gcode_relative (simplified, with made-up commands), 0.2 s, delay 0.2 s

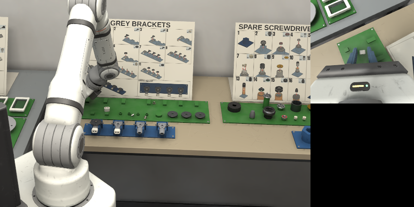R 431 428 28, -23 60 -77, 93 37 1, 30. Base. Camera -545 -913 1024, 62 59 -52, 70 -71 2

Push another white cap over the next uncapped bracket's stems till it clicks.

G91 G1 X-0.8 Y-0.5 Z3.4 A-11.6 B-4.5 C0.4 S30.0
